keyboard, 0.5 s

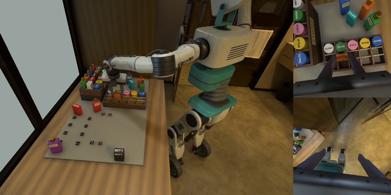R 351 222 1226, 0 100 0, 84 0 55, 128. L -146 583 783, 2 95 30, 100 0 -5, 51. Base. Camera 664, 4 61 79, 100 -6 0

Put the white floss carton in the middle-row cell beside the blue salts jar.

L> a3 r38 w8 x1
